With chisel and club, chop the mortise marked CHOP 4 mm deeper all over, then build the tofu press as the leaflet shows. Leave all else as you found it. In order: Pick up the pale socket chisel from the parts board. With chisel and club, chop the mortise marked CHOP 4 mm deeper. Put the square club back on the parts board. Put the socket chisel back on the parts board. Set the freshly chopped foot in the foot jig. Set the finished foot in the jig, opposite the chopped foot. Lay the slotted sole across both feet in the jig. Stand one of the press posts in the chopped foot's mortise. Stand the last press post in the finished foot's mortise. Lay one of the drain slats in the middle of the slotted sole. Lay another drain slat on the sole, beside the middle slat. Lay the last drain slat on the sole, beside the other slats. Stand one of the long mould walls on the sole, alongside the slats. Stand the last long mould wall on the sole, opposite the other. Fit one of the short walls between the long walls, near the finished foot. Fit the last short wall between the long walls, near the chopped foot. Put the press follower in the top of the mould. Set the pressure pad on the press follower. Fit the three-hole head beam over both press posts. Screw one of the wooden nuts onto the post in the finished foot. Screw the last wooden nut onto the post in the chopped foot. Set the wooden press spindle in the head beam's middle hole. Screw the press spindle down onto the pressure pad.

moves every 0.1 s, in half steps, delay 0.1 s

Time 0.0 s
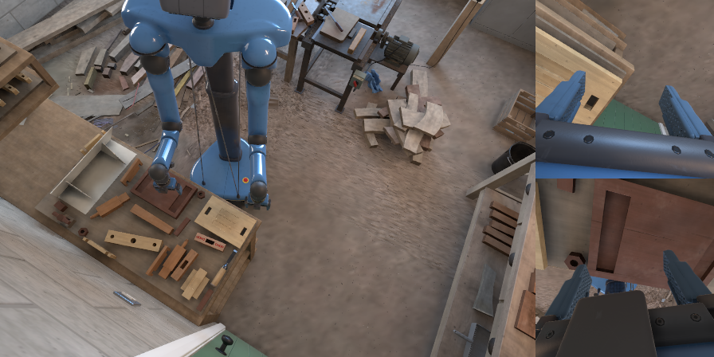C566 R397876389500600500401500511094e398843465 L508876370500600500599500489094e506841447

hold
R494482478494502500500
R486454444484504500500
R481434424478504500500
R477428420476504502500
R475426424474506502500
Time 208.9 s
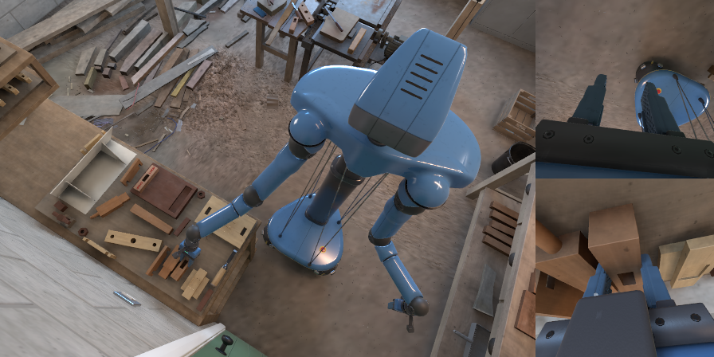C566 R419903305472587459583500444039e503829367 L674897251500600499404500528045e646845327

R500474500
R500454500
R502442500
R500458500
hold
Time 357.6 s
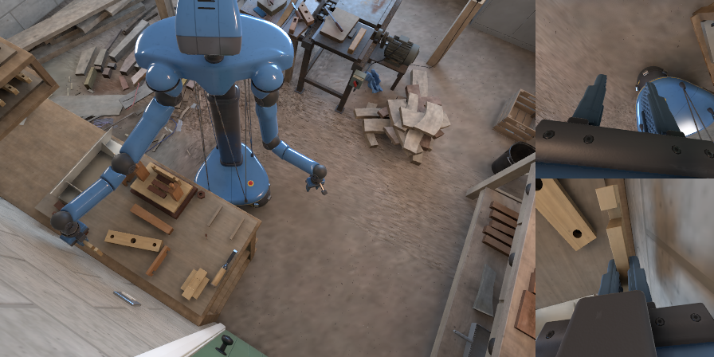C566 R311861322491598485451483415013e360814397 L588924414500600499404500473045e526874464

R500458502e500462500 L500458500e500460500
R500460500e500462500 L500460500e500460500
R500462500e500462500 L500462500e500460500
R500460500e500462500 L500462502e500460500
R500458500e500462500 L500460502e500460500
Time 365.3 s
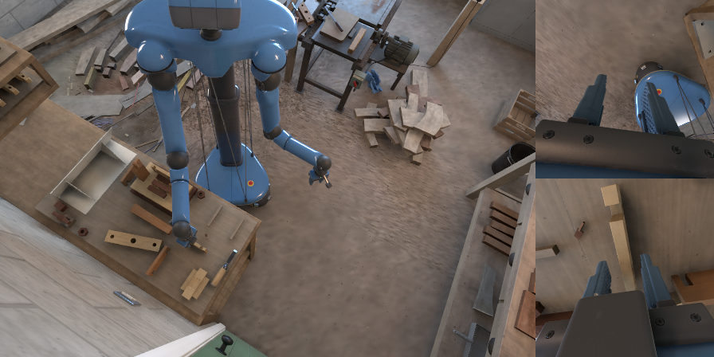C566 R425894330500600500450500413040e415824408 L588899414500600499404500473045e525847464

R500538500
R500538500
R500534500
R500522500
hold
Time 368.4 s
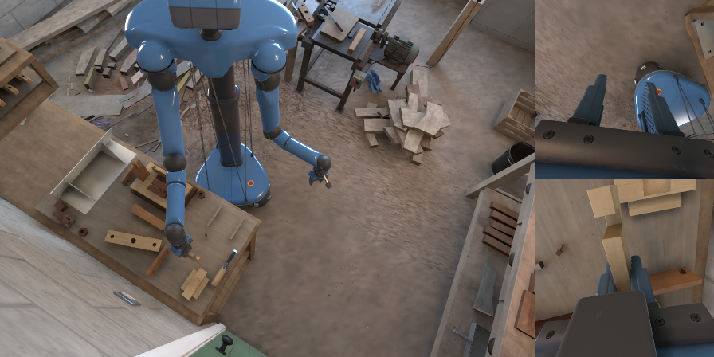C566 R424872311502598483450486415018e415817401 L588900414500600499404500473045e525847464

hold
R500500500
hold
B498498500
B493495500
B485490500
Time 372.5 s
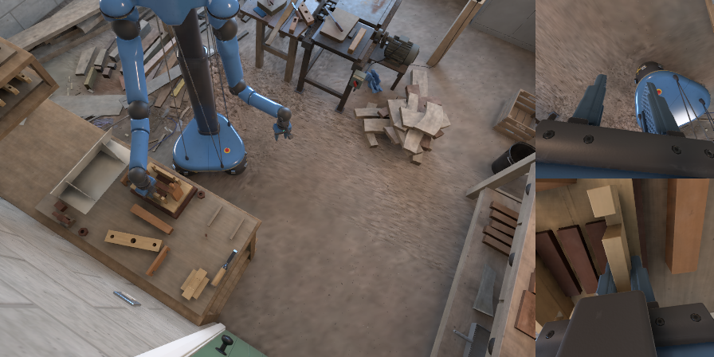C566 R372884388500600500451500413018e366815467 L542900485500600499404500472045e478847534

R502500506
R502502510
hold
hold
hold
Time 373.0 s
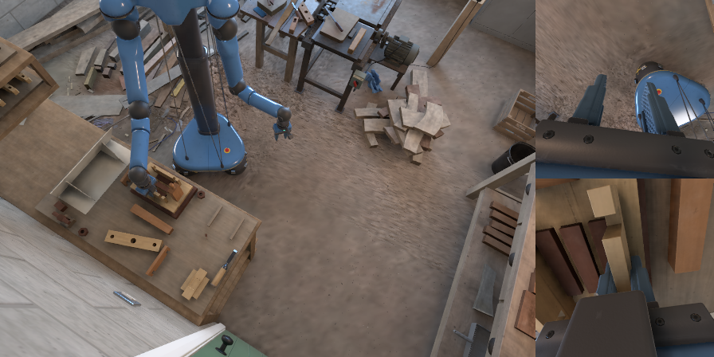C566 R372884389500600500451500413018e366816468 L542900485500600499404500472045e478847534

hold
R502498500
hold
R500498502
hold
hold
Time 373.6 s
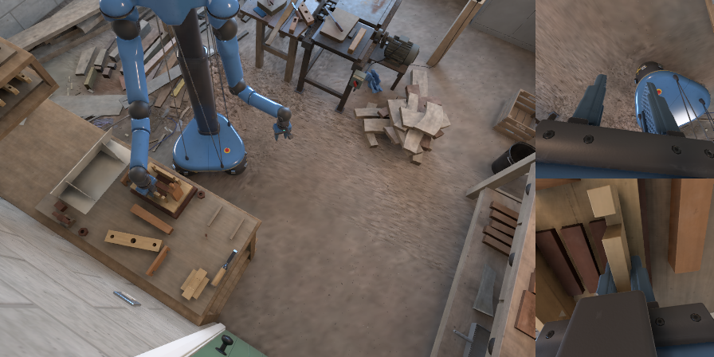C566 R373884389500600500451500413018e366816468 L542900485500600499404500472045e478847534

R500502500
hold
R500502502
R500504502502502500512
hold
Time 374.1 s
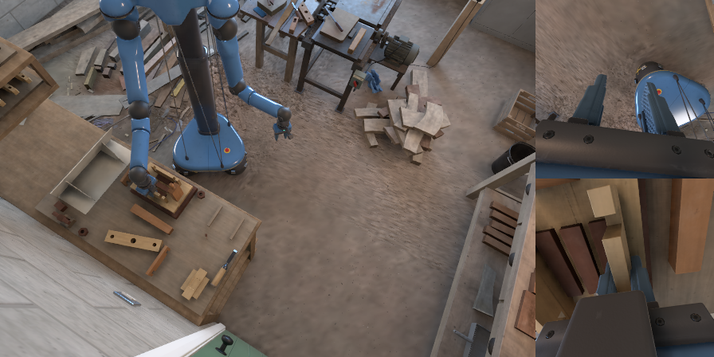C566 R373885390500600501450500413018e366816468 L542900485500600499404500472045e478847534

R498500500500500500500
hold
hold
hold
R500496502
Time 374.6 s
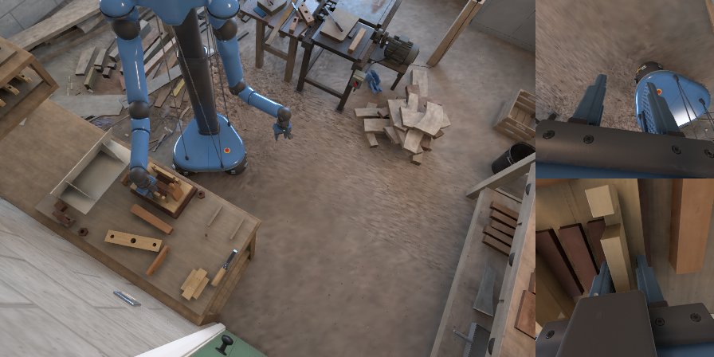C566 R372885390500600501450501413030e366816468 L542900485500600499404500472045e478847534

R500478502
R500456500
R500434500
R500426500500500500500
R500450500
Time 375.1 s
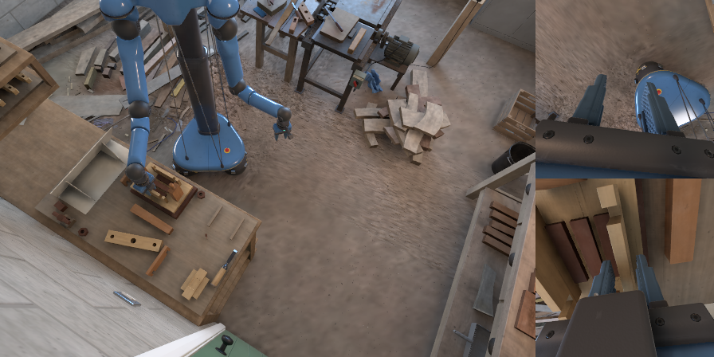C566 R372872390500600500450500413030e366817469 L542900485500600499404500472045e478847534

R500482502500500500500
hold
hold
R484466474492510500510
R468430448482518498500
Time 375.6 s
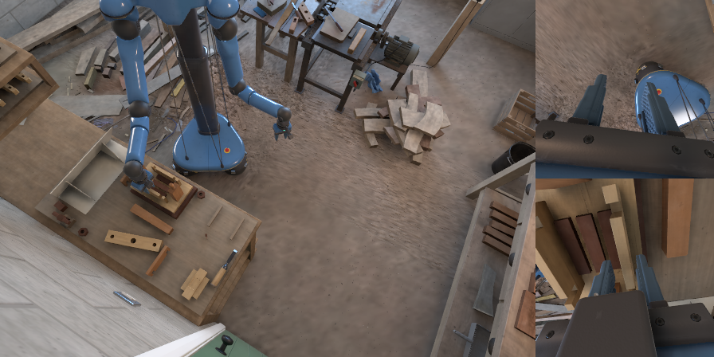C566 R372869389500600500449500414030e366817469 L542900485500600499404500472045e478847534

R458422446478524498500
R456432456478528498500
R454448468480530498500
R454464480482532498500
R456482496482534496500
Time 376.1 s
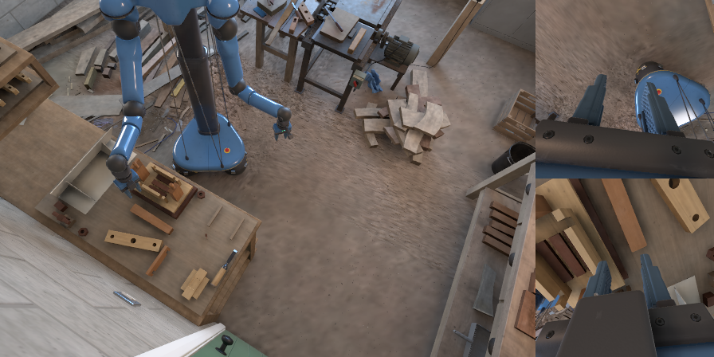C566 R359851377499598479427485433040e360814466 L542900485500600499404500472045e478847534

R458494506484534496500
R458504516486534496500
R460510522486534496500
R462514528486534496500
R464514532488534496500
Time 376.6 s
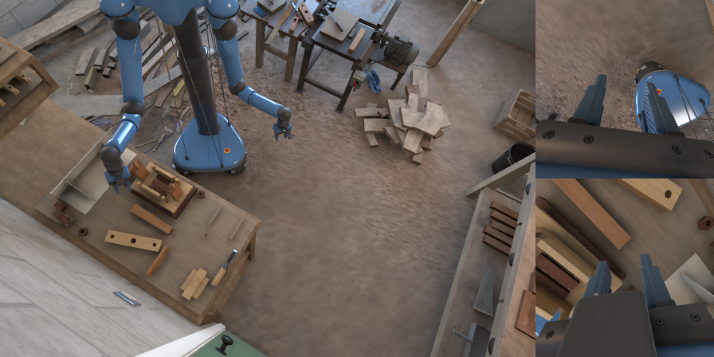C566 R348852381494594466409481463040e356824476 L542899485500600499404500472045e478847534

R466516538488532494500
R466516540486532494500
R466516544486534494500
R468514548488534492500
R470516552488534492500
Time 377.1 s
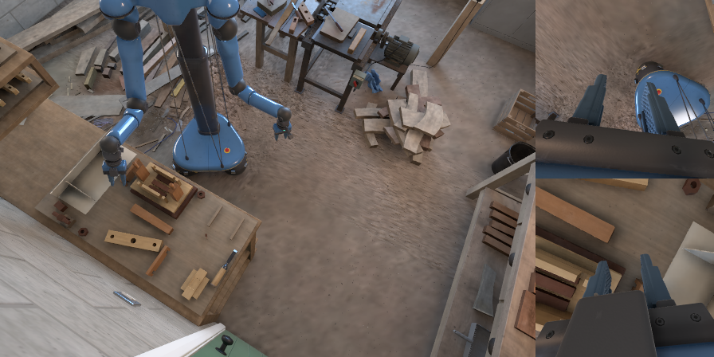C566 R339856393488590458401484496040e355835490 L542899485500600499404500472045e478847534

R474518556488534492500
R478522562488534492500
R480526566490532490500
R485538574492532490500
R493552580496530490500
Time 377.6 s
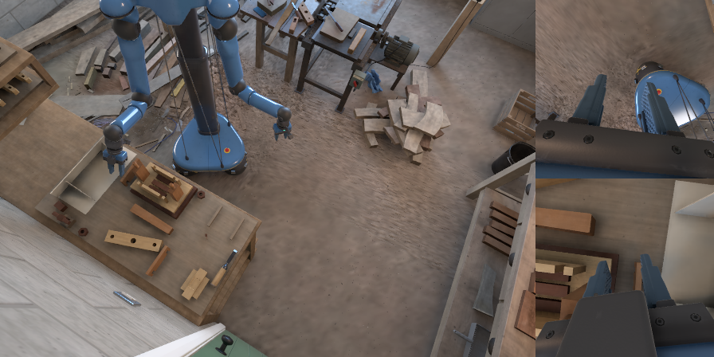C566 R333862408482587453404493526040e355842505 L542900485500600499404500472045e478847534

R503564578502524490500
R512572572506516490500
R516572566508510492500
R516564558510508494500
R510538534
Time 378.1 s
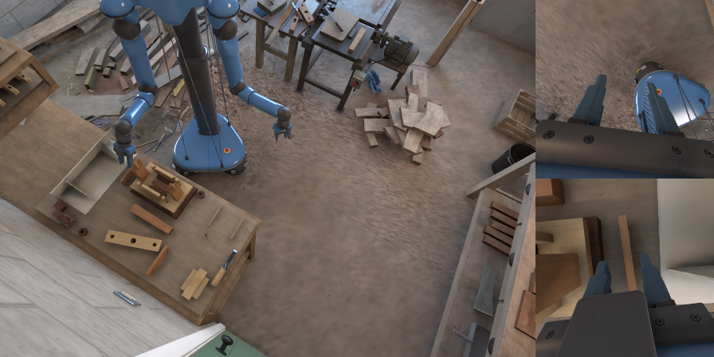C566 R335881429481590461410500543040e359847529 L542899485500600499404500472045e478847534

R502514512
hold
hold
R496526490
R494550480
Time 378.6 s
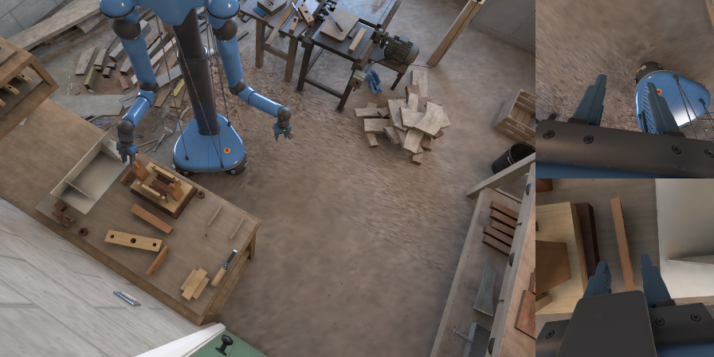C566 R335885430482591462410500543040e359847530 L542899485500600499404500472045e478847534

R494552484
R498542492
R500538498
R500534502
R500520502
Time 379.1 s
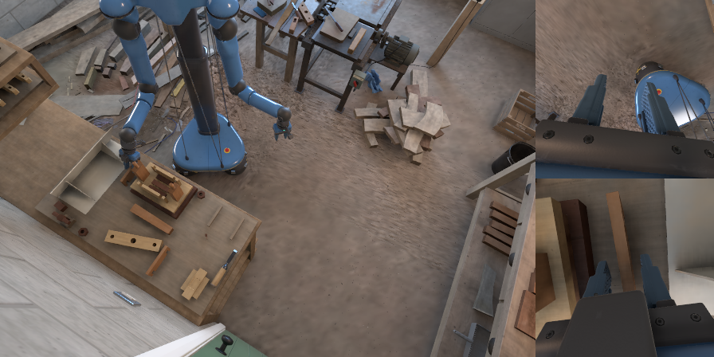C566 R335898427482591462410500543040e359847529 L542899485500600499404500472045e478847534

R500506502
R500500500
R500500500500500500460
hold
hold
hold
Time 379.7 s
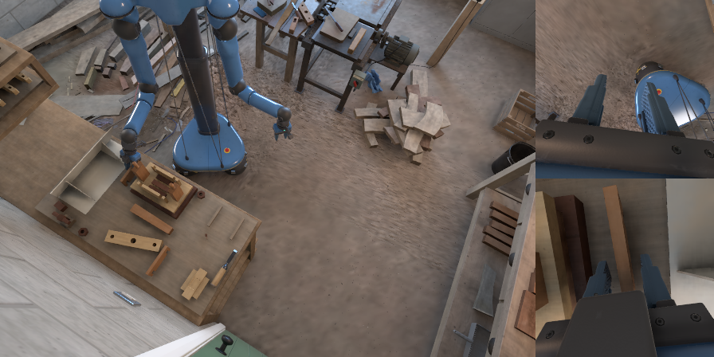C566 R335899428482591462410500543038e359847529 L542900485500600499404500472045e478847534

hold
hold
R500498500
R500488500
R500476500
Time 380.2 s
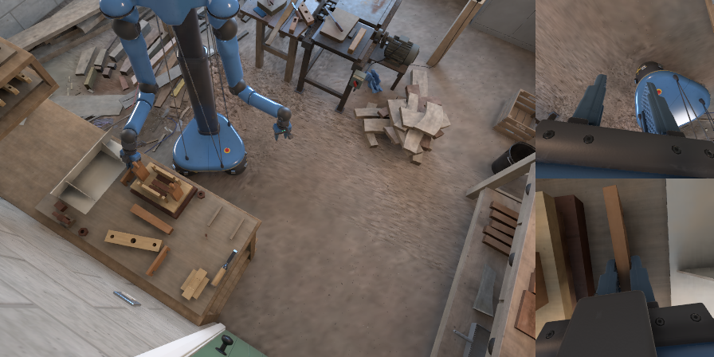C566 R335898428482591462410500543017e359847529 L542899485500600499404500472045e478847534

R500462500
R500454500
R500466500
hold
hold
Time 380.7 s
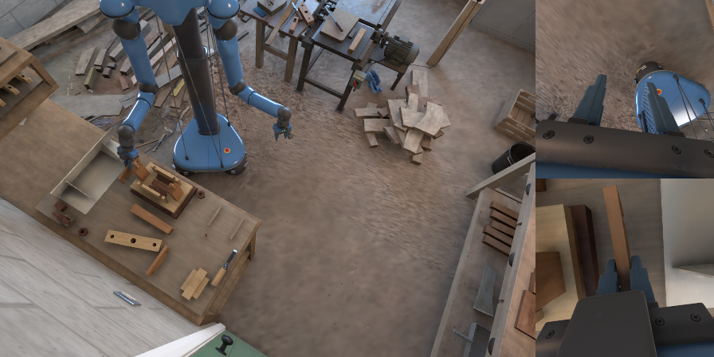C566 R335890428482591462410500543017e358847528 L542900485500600499404500472045e478847534

hold
R482464478486504502500
R466426458472508506500
R458410452466510508500
R458408454464510508500
R460404458464510508500
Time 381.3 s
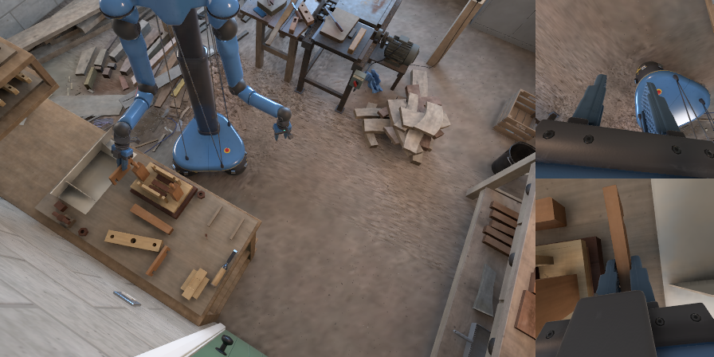C566 R329877420477582448412504547017e358847527 L542899485500600499404500472045e478847534

R462402464466508510500
R464400468466508510500
R470398468468508508500
R482398462468508506500
R498406456472506502500
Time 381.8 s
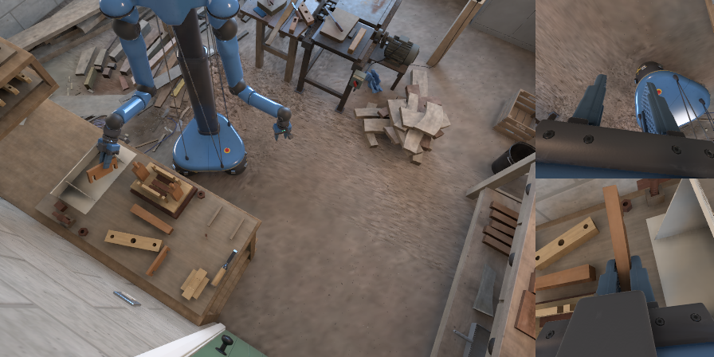C566 R318847409465558426416515552017e356846522 L542899485500600499404500472045e478847534

R530434448484500496500
R558466442496498492500
R576500447506496490500
R586522455514492488500
R592534465520492490500
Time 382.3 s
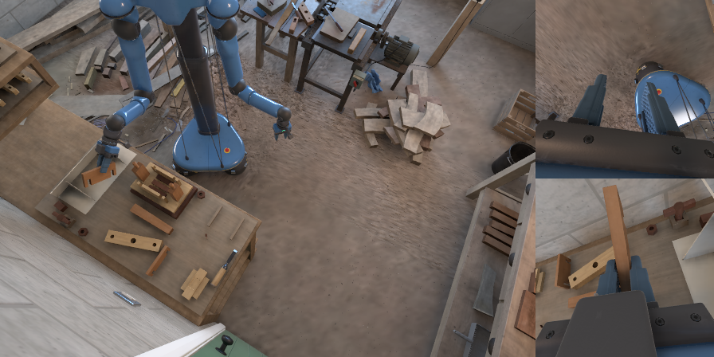C566 R329836396467553422417523550017e357844511 L541899485500600499404500472045e478847534

R594538473524494490500
R596538483526494490500
R598536489526494492500
R598536495526494494500
R600534501526494496500
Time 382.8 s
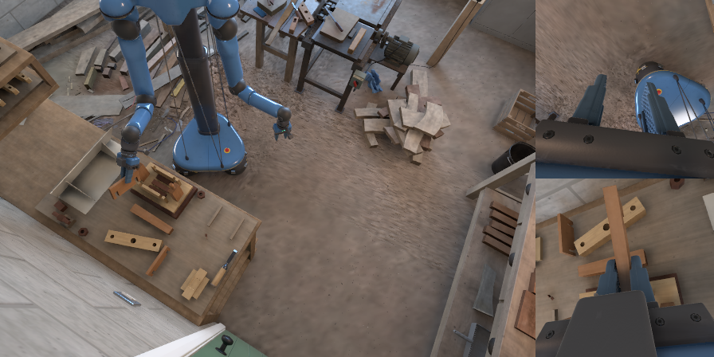C566 R355847389477572434416519550017e363839499 L541899485500600499404500472045e478847534

R600530511526494498500
R598526517526496500500
R596520523526498500500
R592518525526498502500
R574524523520498502500
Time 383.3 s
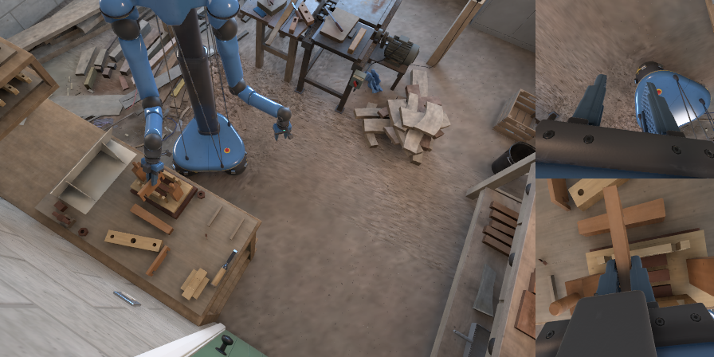C566 R382855392480586454414507551017e373834491 L542900485500600499404500472045e478847534

R550526518514498502500
R524518512
hold
hold
hold
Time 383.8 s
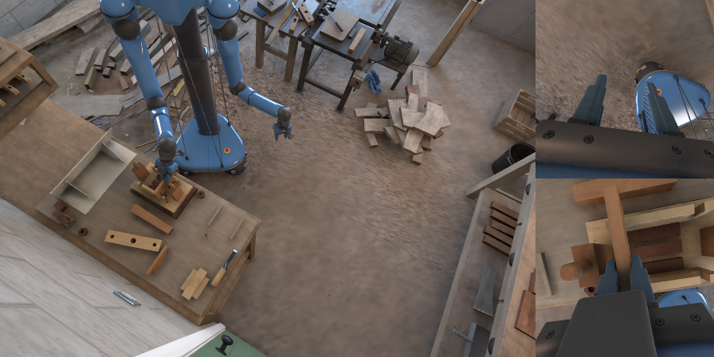C566 R394860396479591463413500550017e379831488 L542900485500600499404500472045e478847534

R502502498
R504508496
R502510498
R500510500
hold
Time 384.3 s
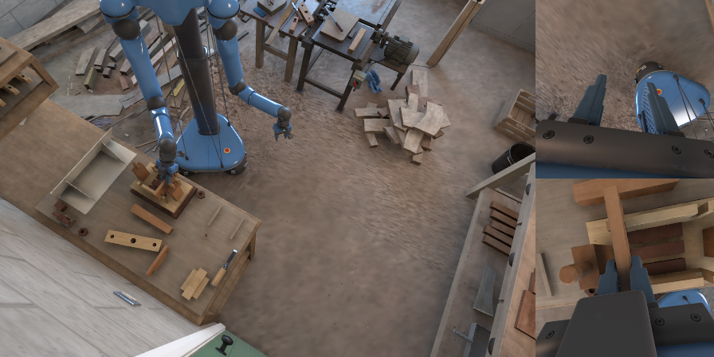C566 R394862395479591463413500550017e379831489 L542900485500600499404500472045e478847534

hold
hold
R500514502
R500530502
R500534500
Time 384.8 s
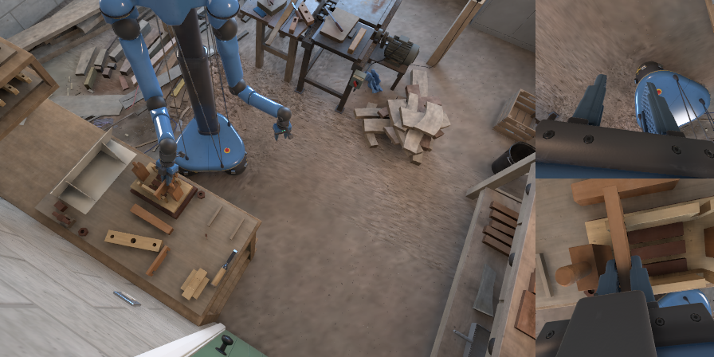C566 R394865395479591463413500550017e379832489 L542900485500600499404500472045e478847534

R500532500
R500524502
R500514502
hold
R500502500
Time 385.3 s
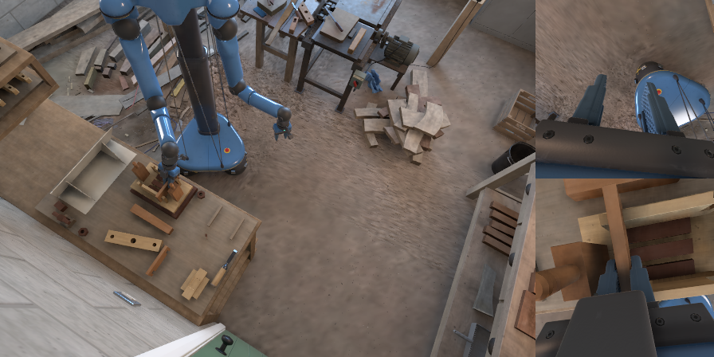C566 R394871396479590463413500550018e378833491 L542899485500600499404500472045e478847534

hold
hold
hold
R500496500
R500496500498500500500
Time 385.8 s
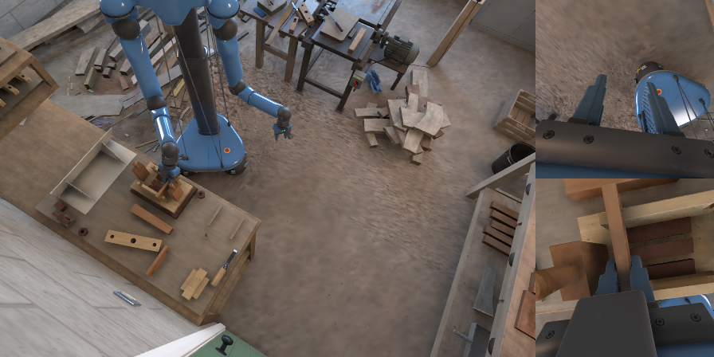C566 R394871396479591463413500550017e378833490 L542900485500600499404500472045e478847534

hold
hold
hold
R502498502
R502500504502500500500
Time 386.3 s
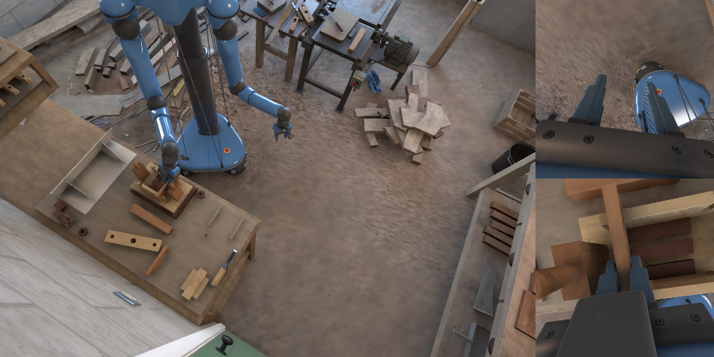C566 R394871396479590462413501550017e378833491 L542899485500600499404500472045e478847534

R502504504
R500508502
hold
hold
hold
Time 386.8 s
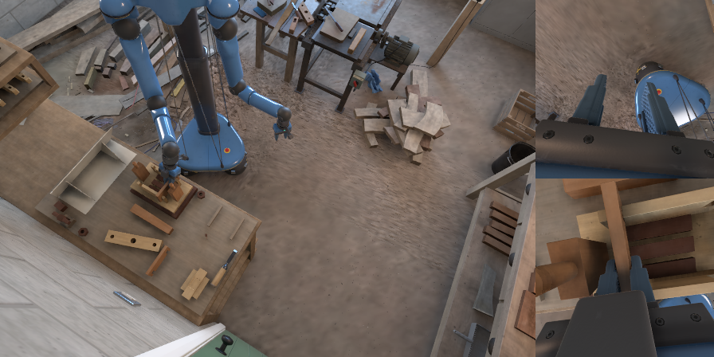C566 R395872396479591463413500550017e378833491 L542900485500600499404500472045e478847534

hold
R500498500
hold
R500496500
hold
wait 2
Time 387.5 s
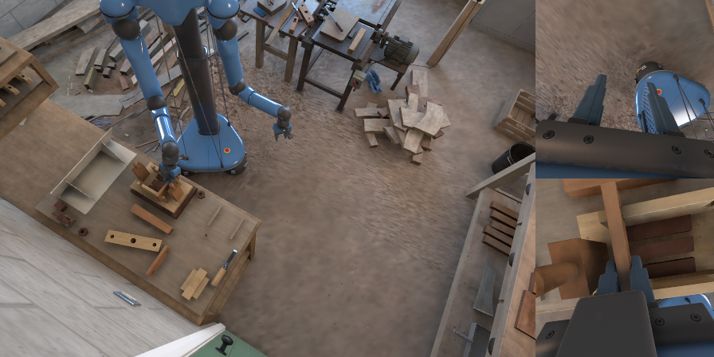C566 R395872396479591463413500550017e378833491 L542900485500600499404500472045e478847534

R500496502504498500500
R500494504506498498500
R500500502
R500506500
R500506500
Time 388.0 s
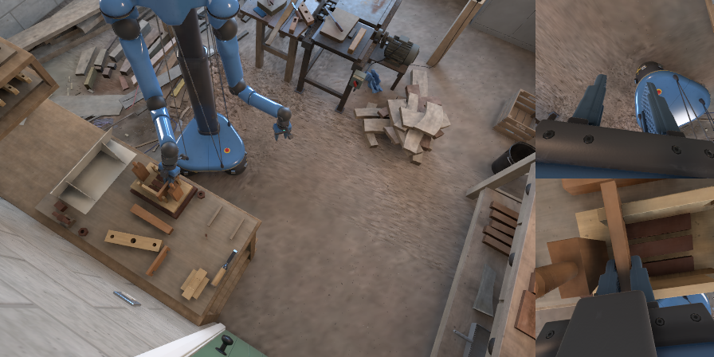C566 R395872396480592466413500549017e378832490 L542900485500600499404500472045e478847534

hold
hold
hold
R500506500502502496500
R500514498504502494500
R500518496504500494500
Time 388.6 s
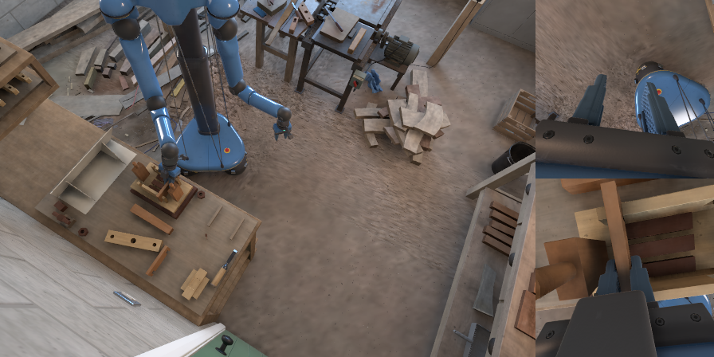C566 R395873396481592466413500550017e378832490 L542900485500600499404500472045e478847534

R500518496504500494500
R500516496
R500514498
R500514502500500502500
R500514502502498504500
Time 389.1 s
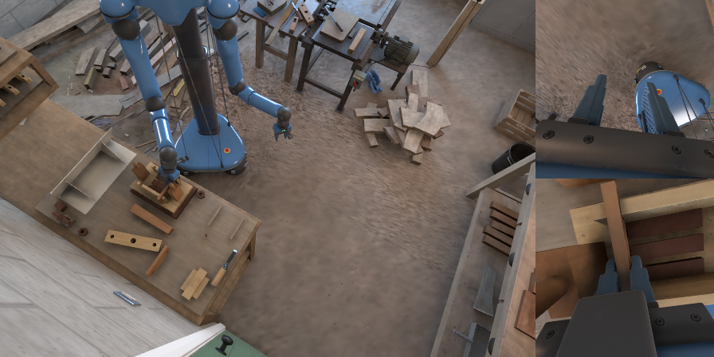C566 R395878395484594469413502550017e377832489 L542900485500600499404500472045e478847534

R500508502
R500502502500500502500
hold
hold
R498502500500500500510
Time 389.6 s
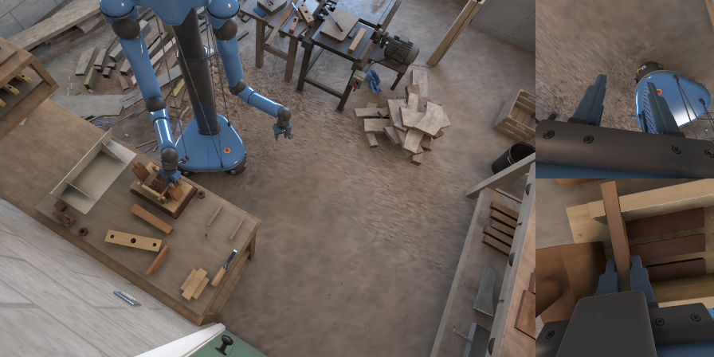C566 R395880396483594469413500550017e378831488 L542900485500600499404500472045e478847534

R498502500500500500506
hold
hold
R500500500
hold
R500488502
